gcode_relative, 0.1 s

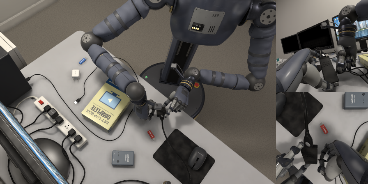R 419 -151 43, -56 51 -65, 67 -18 -72, 0, tips 17 37 107, 21 53 109, 7 45 62, -10 43 56, -22 42 50. L 430 -100 71, 60 -52 -61, -74 -6 -67, 61, tips 15 5 124, 15 -97 125, 7 -45 63, -10 -43 56, -22 -42 51. Base. Camera 880 -230 1028, -48 0 -88, -14 99 7

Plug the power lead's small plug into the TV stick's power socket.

T1 G91 G1 X-0.2 Y0.0 Z-0.4 A0.4 B0.6 C-2.8 S0.0
T2 G91 G1 X0.2 Y-0.3 Z-0.3 A0.0 B0.0 C0.0 S45.8
